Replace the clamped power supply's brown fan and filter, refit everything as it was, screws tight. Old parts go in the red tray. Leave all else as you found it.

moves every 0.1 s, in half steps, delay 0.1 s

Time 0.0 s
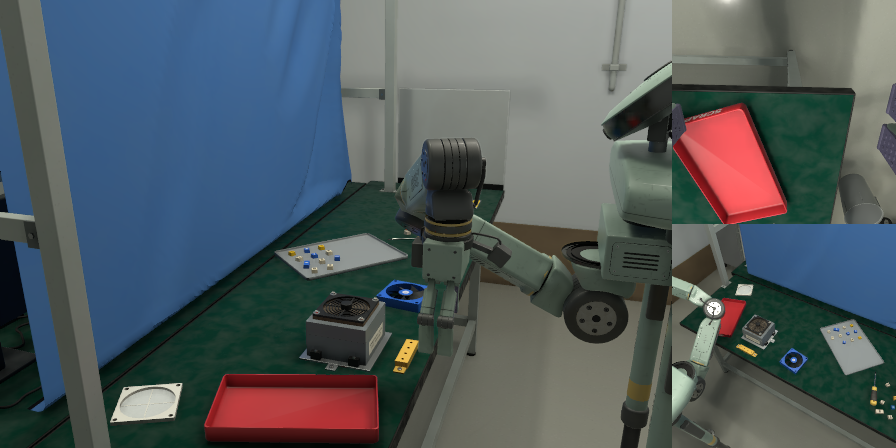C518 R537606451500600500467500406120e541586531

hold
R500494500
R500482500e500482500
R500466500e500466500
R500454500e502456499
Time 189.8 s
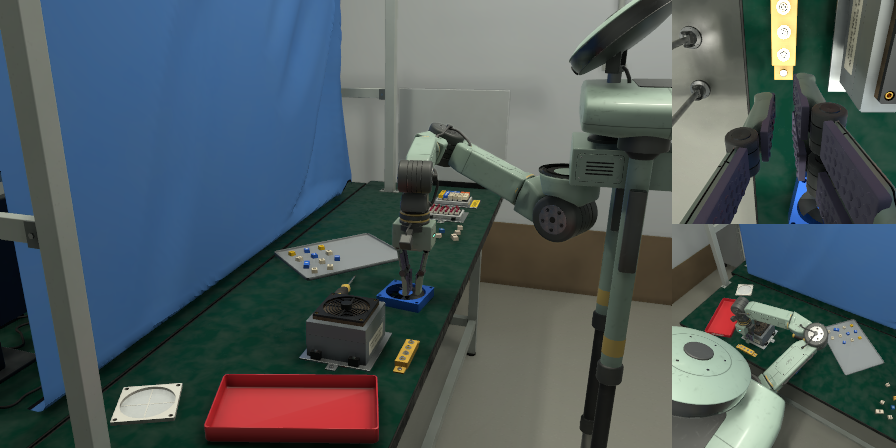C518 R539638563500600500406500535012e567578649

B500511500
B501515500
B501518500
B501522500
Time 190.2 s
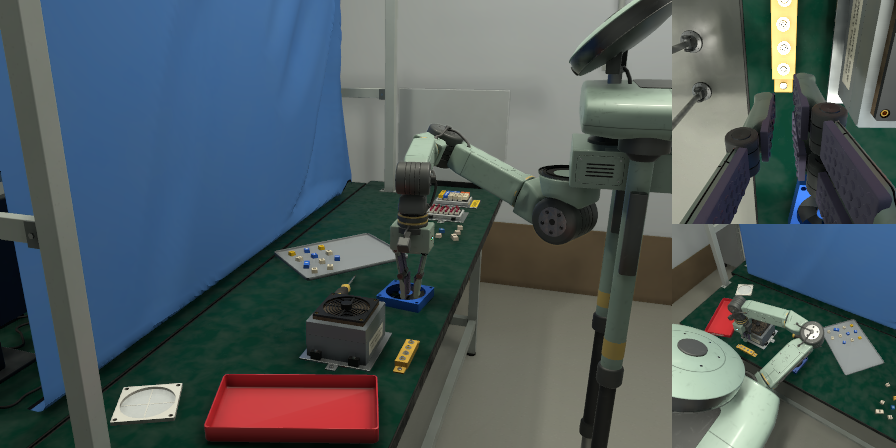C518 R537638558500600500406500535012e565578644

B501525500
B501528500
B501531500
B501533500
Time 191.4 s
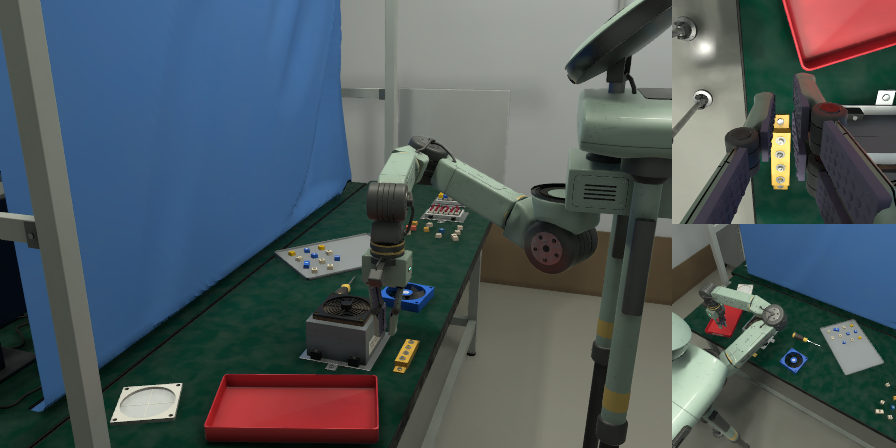C518 R520638514500600500406500535012e547578600

B502545500
B502544500
B502545500
B502543500
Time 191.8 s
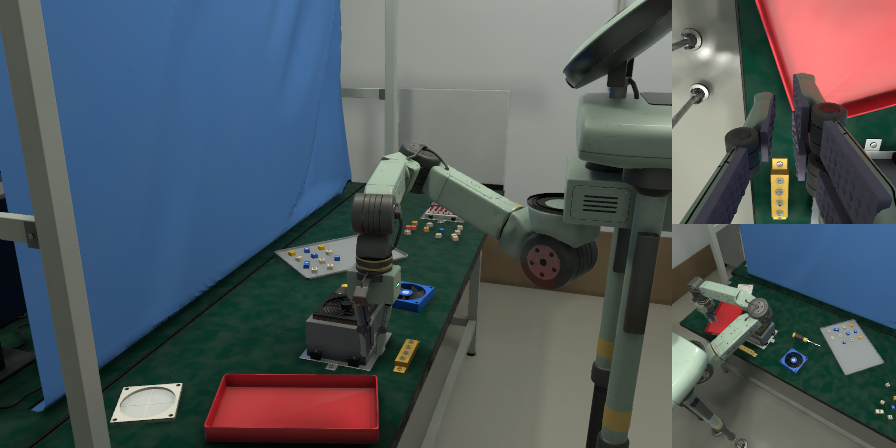C518 R513638496500600500406500535012e540578582

B501542500
B501541499
B501539500
B502536500
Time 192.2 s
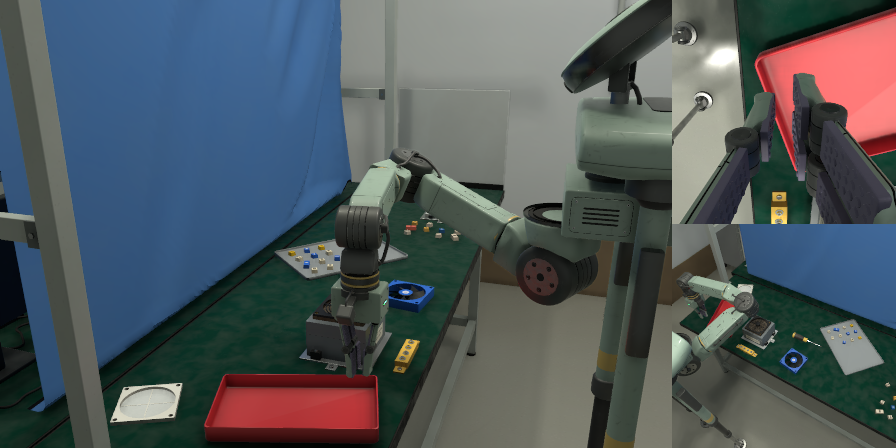C518 R506638479500600500406500535012e534578565

B502534500
B501531500
B501529500
B501526500
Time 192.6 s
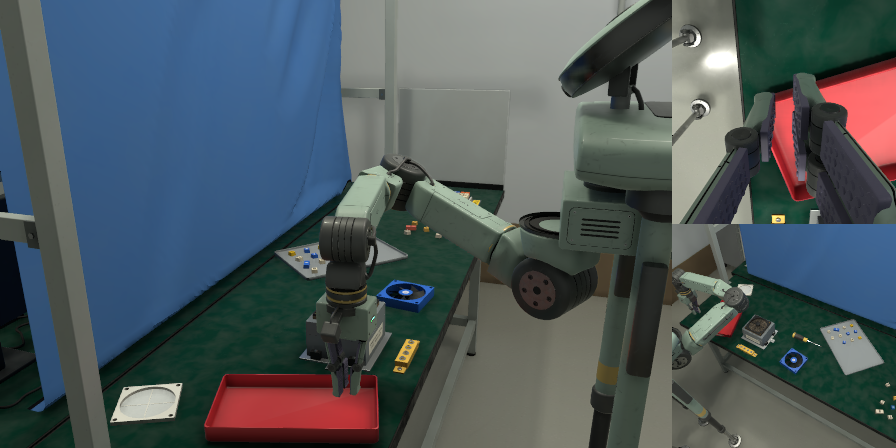C518 R501638466500600500406500535012e529578553

B501523500
B500520500
B500515500
B500512500
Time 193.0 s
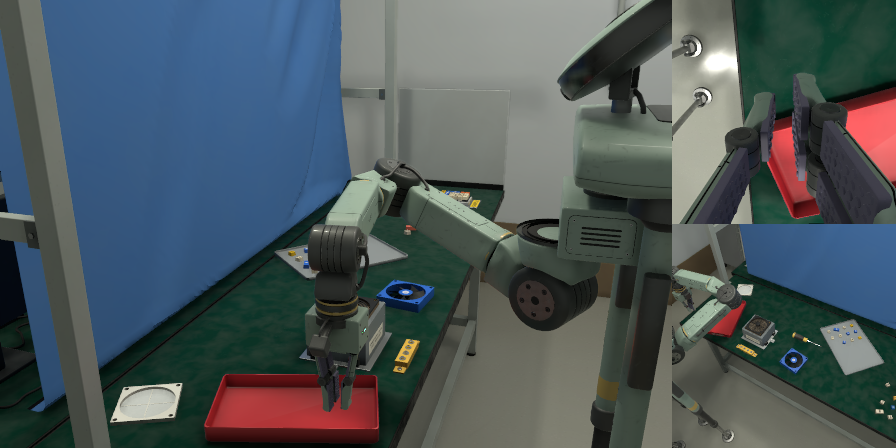C518 R498638458500600500406500535012e525578544

B501508500
B500505500
hold
hold
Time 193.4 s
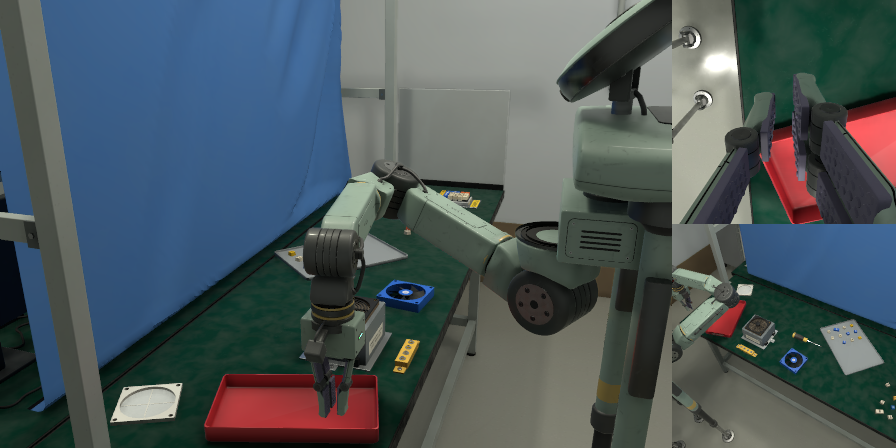C518 R497638456500600500406500535012e525578542

hold
hold
hold
R496498527500500500525
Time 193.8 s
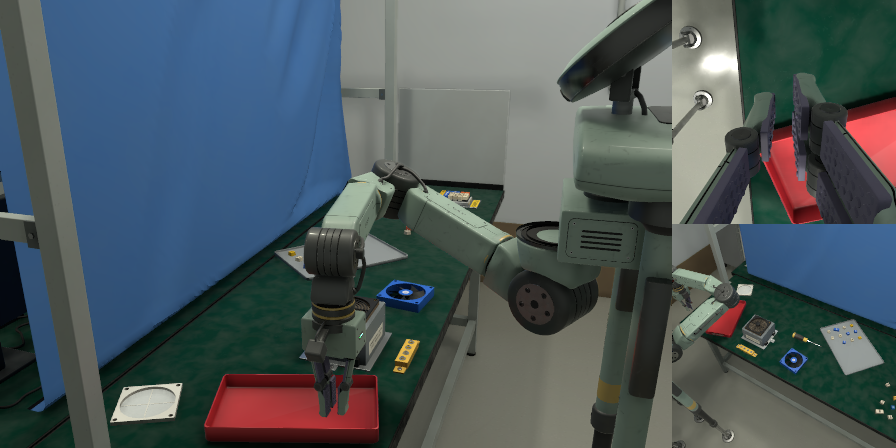C518 R497638456500600500406500535012e525578542

R491496556
R489494588
R489492611
R490492621
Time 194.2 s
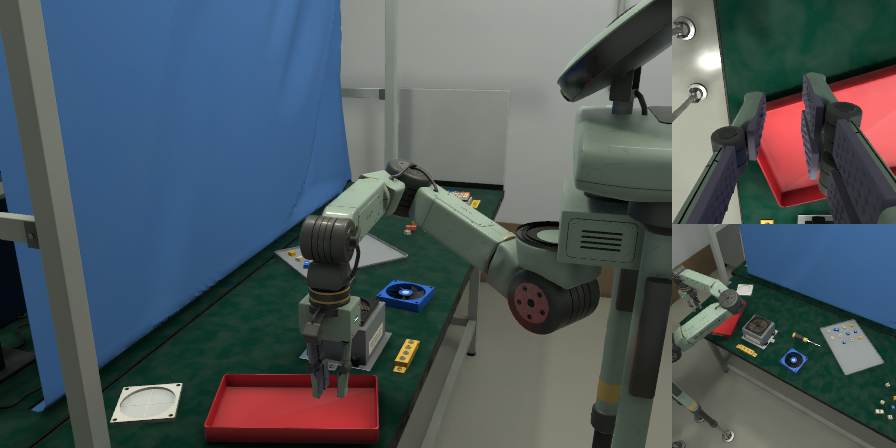C518 R495637473500600500406500535033e536581554

R492492627
R496492628
R499492625
R502492626
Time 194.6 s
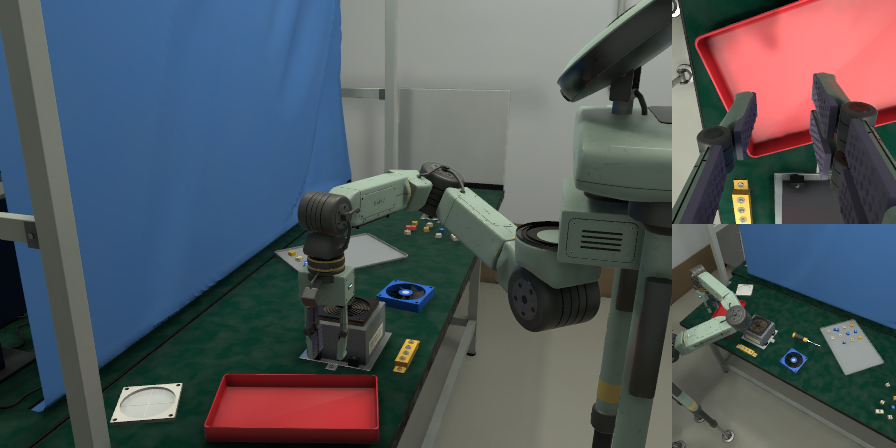C518 R494635501500600499406500535037e556586566

R506492625
R509492623e582508523
R512492625e582484513
R516492623e577486508
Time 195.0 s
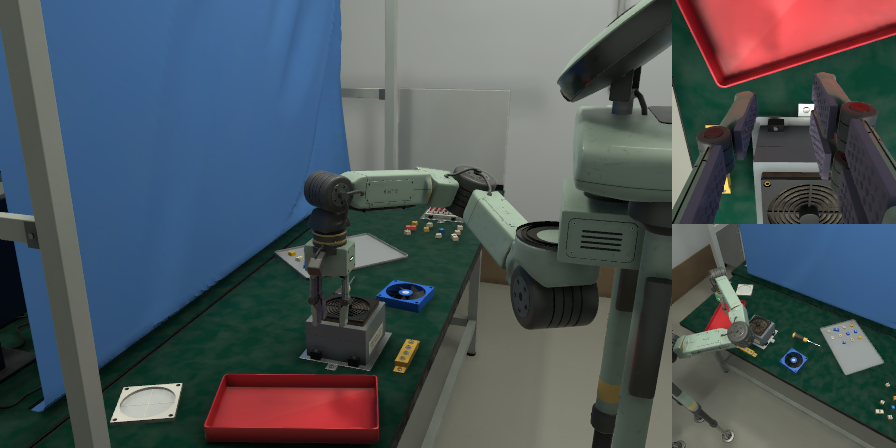C518 R496634527500600499406500535037e574587572

R519492626
R523494621
R525494612e557494500
R521494588e546472493
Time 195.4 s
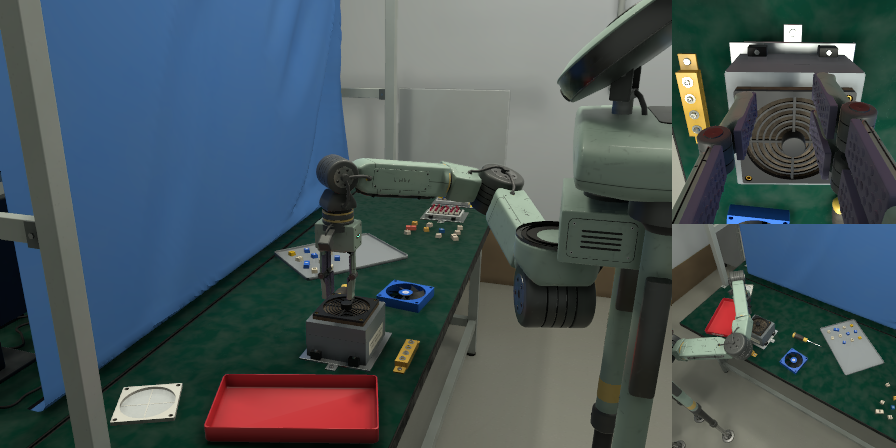C518 R501632554500600499406500535037e588588573

R513494559e527476493
R506498532
hold
R500500500
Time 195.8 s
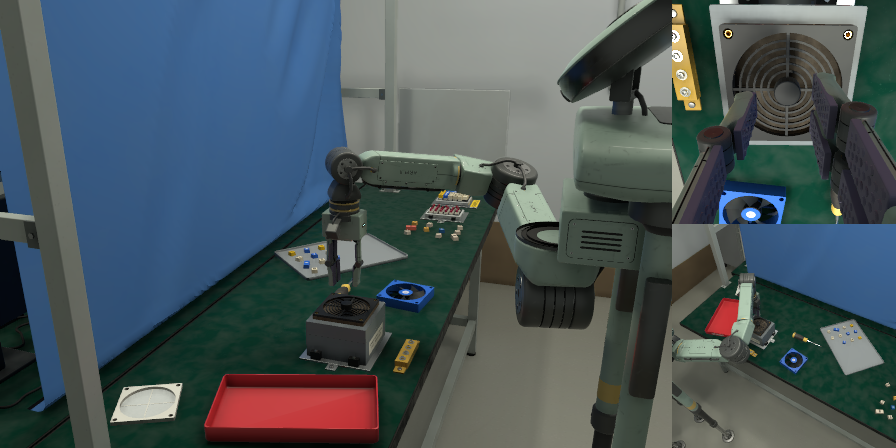C518 R503632562500600499406500535037e591585572

hold
hold
hold
R502522512
R503544522
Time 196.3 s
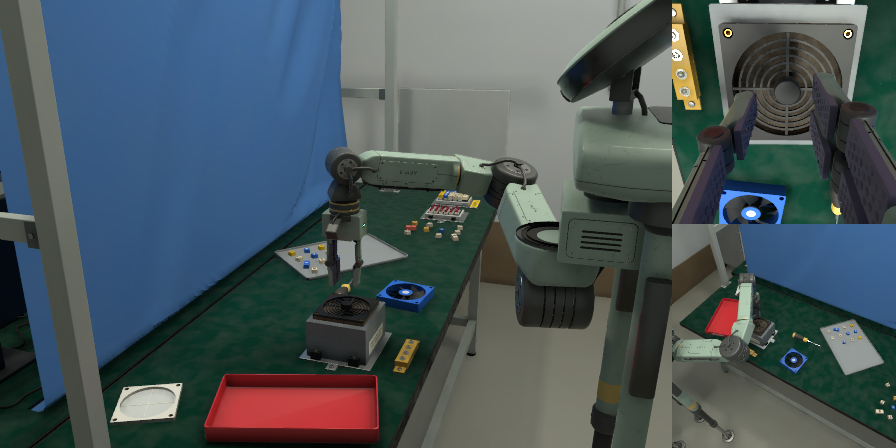C518 R503632562500600500406500535037e592585572

R504556520
R501552508
R500544500
R500534500
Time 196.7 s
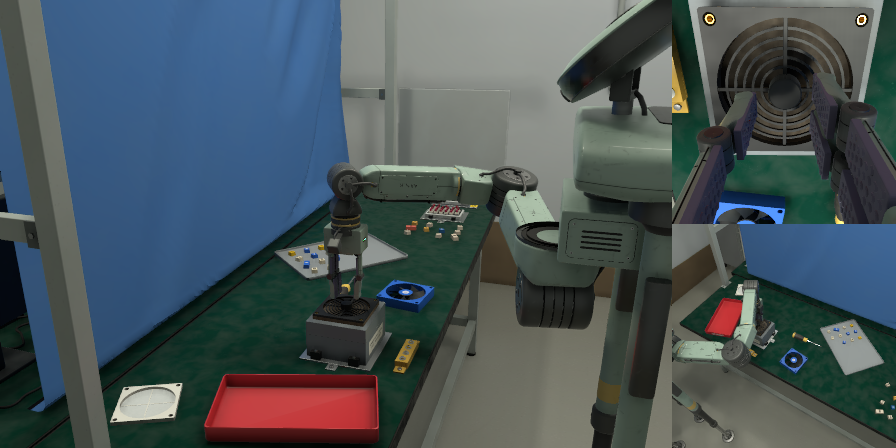C518 R503643565500600500406500535037e593591573

R500518500
hold
hold
R500500500502502499485
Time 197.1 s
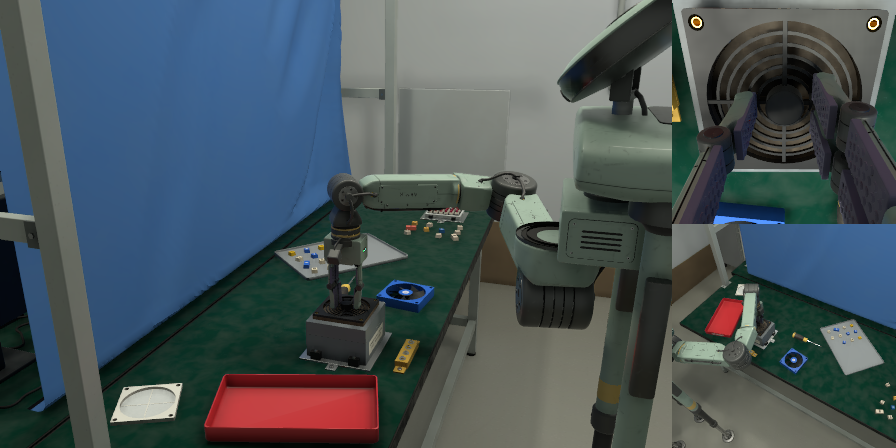C518 R503646565500600500406500535037e593592574

hold
R500500500500500500500
hold
hold
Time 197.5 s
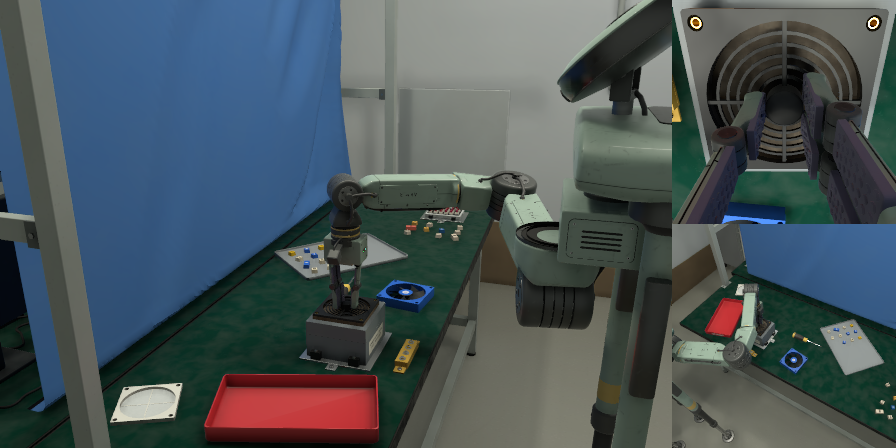C518 R503646565500600500407500536024e593592574

hold
R500478500500500500497
R500452500
R498420501
R492402507
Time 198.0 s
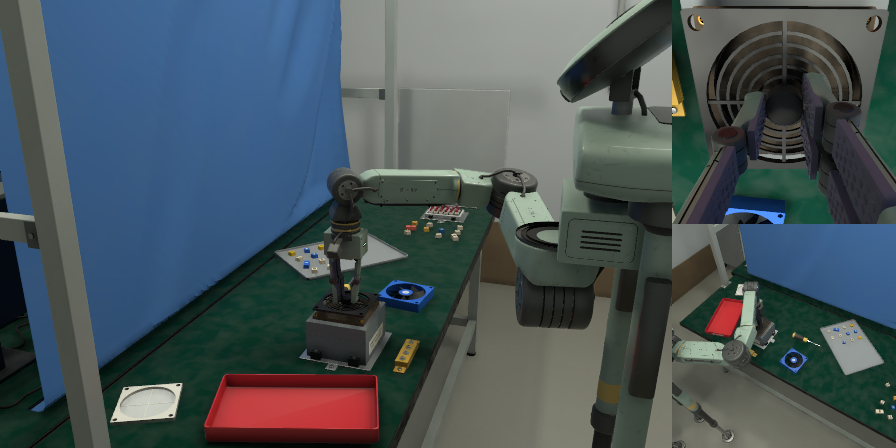C518 R503640565500600500407500536024e592587573

R470404523
R448426540
R427476558
R417528568
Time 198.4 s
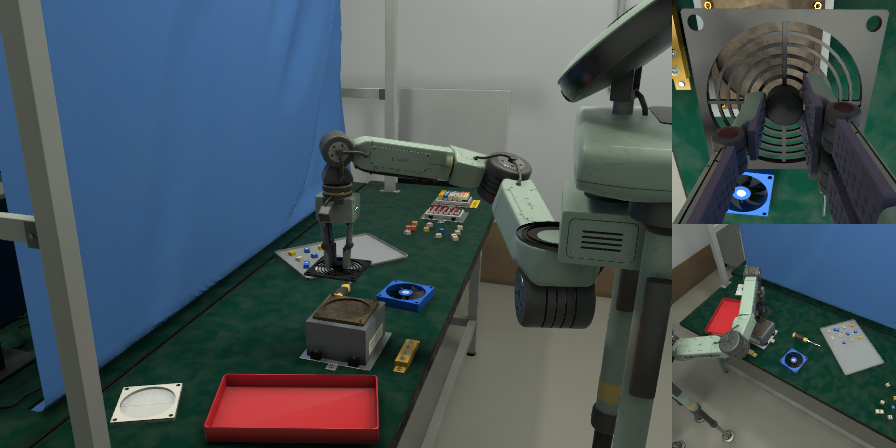C518 R495621572500600500407500535024e581581571

R417560568
R421576566
R430588557
R442600547
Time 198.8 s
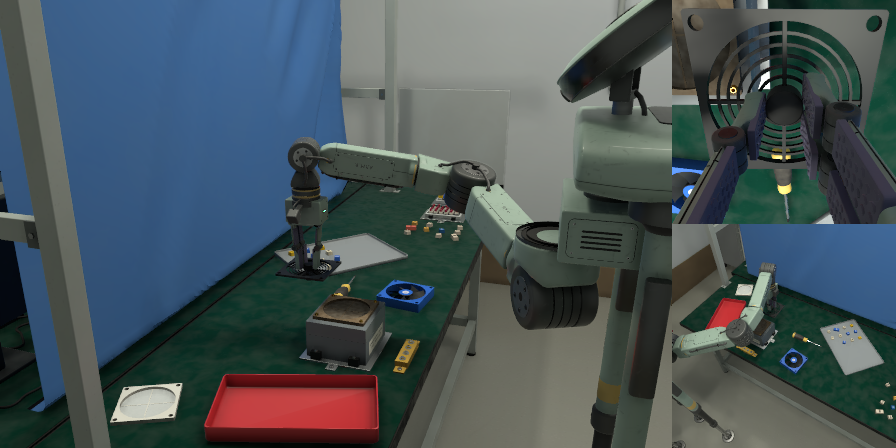C518 R478634585501600499407501536024e564589570

R455614536
R471620527
R485614513
R494600506
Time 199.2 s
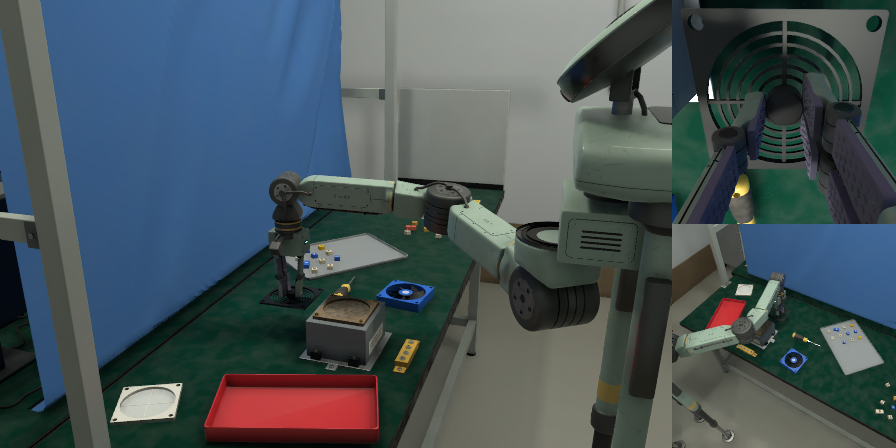C518 R470657592501600500407501536024e557601570

R498572501
R500542500
R500518500
R500506500
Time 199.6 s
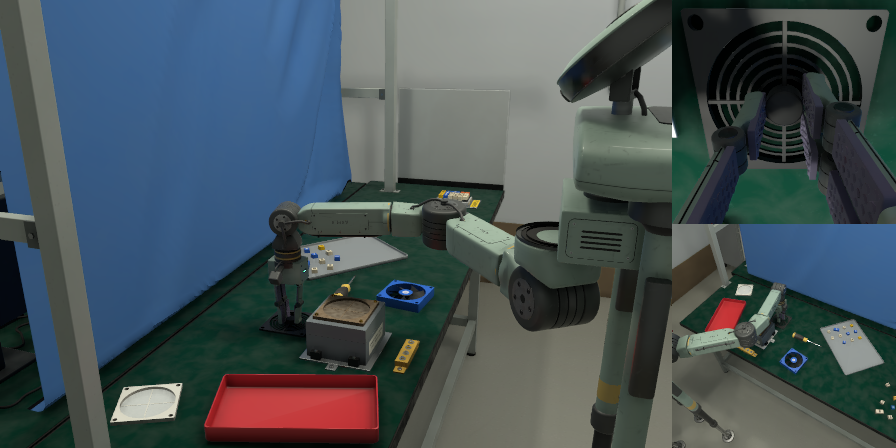C518 R469670593500600500407500536024e557606570

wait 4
R500502500
hold
hold
R500502500500502500508
hold
R500500500
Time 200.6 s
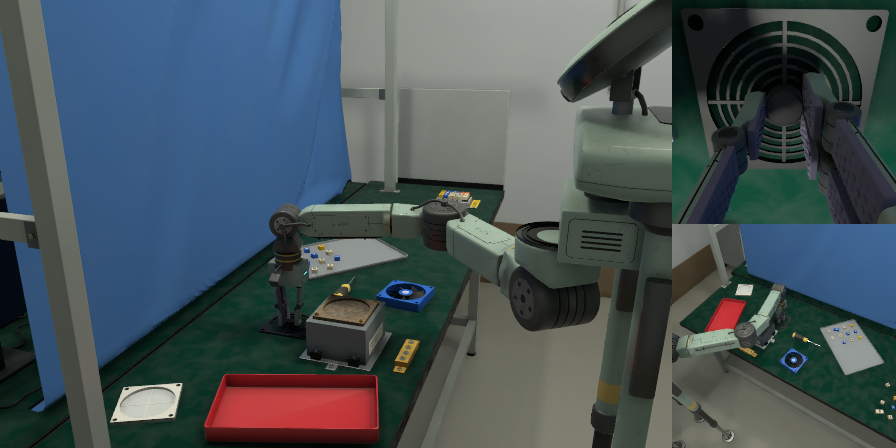C518 R469671593500600500407500536026e557606570

hold
hold
hold
R502478499
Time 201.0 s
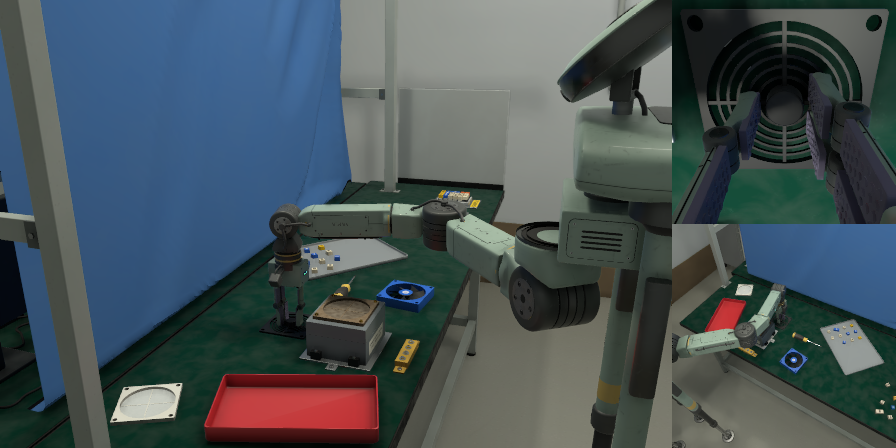C518 R469671593500600500407500536032e557606570

R505452496
R515424482
R525408468
R537402458
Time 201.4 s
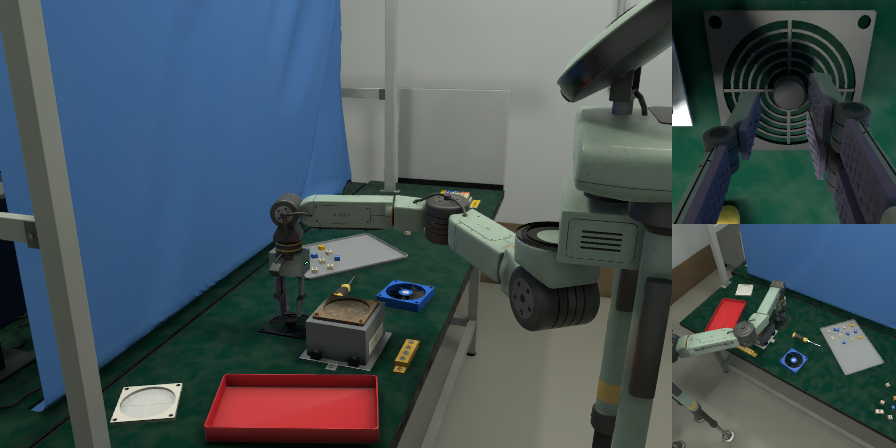C518 R472659590500600501407500536032e561598571

R542408450
R547412440
R553420436497498499500
R559434430
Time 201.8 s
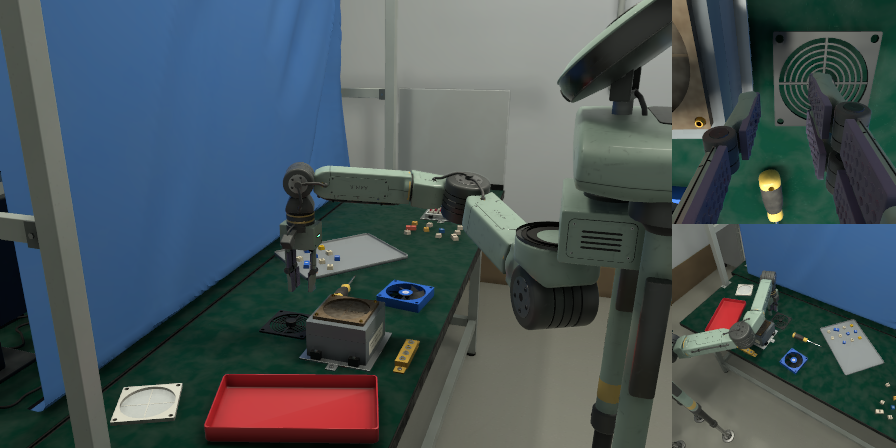C518 R481639579500600501407499536032e572588572

R557454430
R544488448
R524518471
R508520487
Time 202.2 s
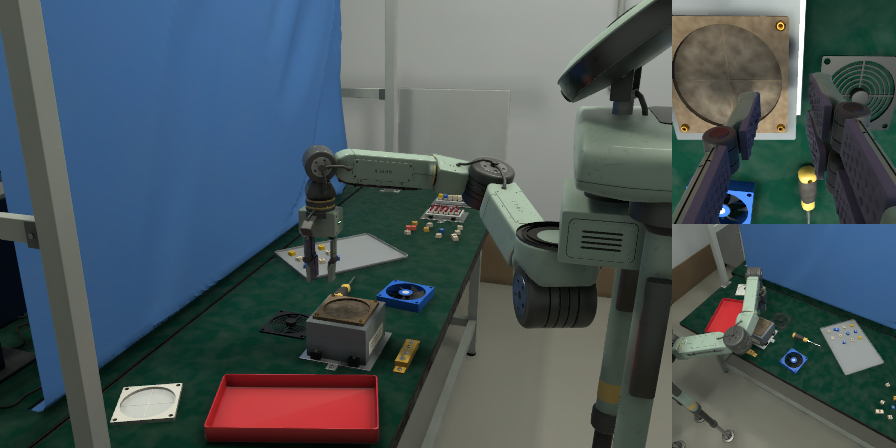C518 R491632567500600501406499535032e581585572

hold
R502500499
hold
R499504503500500500489
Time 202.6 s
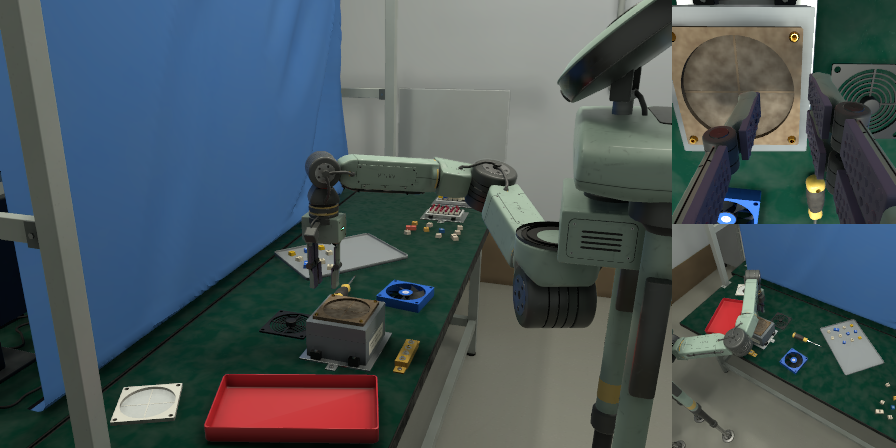C518 R492634566500600500406500535032e581586572

R497518509
R494534519
R492548522
R493552517
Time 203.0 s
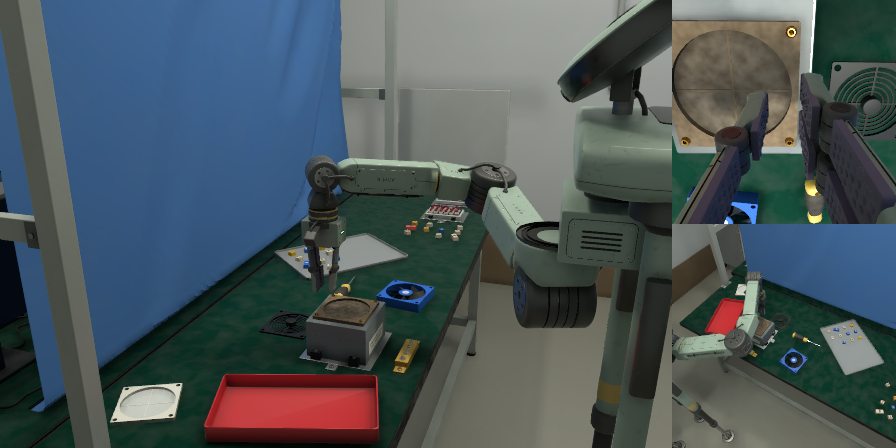C518 R491639568500600500407500535021e580589573

R497550511
R499540504
R502524499
hold
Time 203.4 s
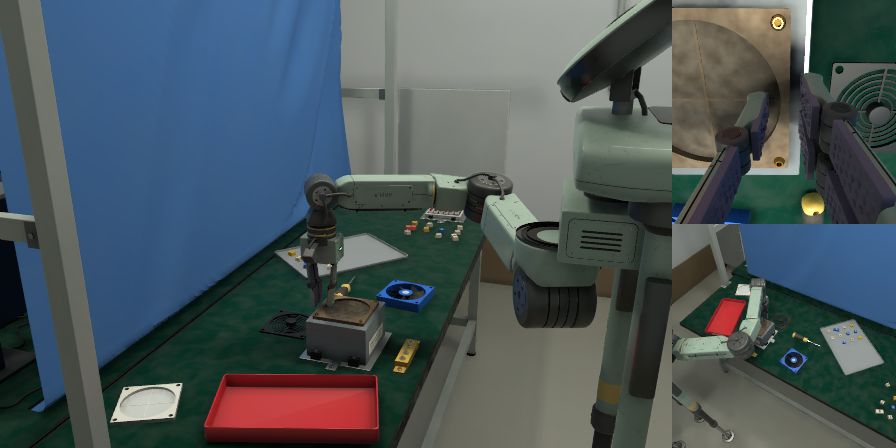C518 R490649570500600500406500535021e580593574

hold
hold
hold
R500500500500500500487
hold
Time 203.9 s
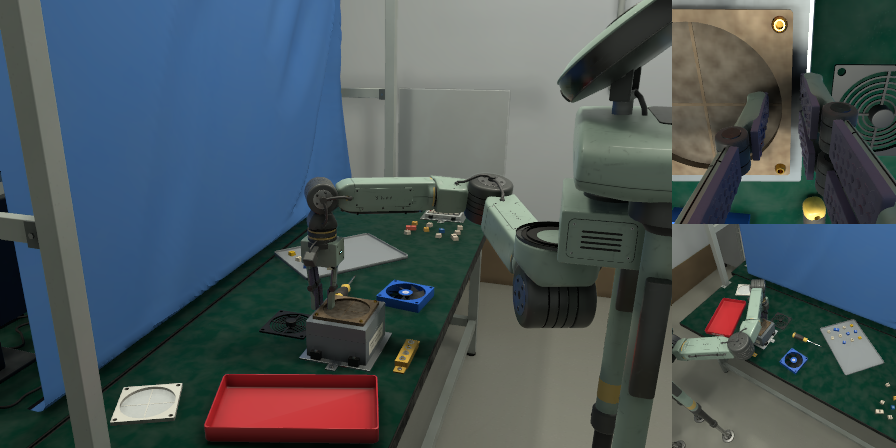C518 R490649570500600500406500535020e581593574

hold
hold
R500500500
R500500500500500500497
